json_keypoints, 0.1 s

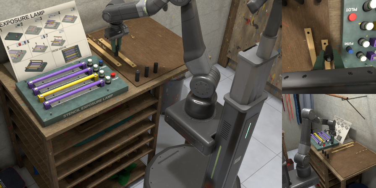R 508 175 128, 0 0 -100, -1 100 0, 20. Base. Camera -714 1057 1135, 57 -50 -65, -62 -78 5
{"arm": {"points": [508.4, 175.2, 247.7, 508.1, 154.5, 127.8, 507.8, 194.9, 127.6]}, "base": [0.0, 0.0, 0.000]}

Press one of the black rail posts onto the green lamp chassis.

{"arm": {"points": [540.4, 218.5, 250.9, 540.3, 208.7, 130.9, 540.2, 228.7, 131.0]}, "base": [-0.1, 0.0, 0.000]}
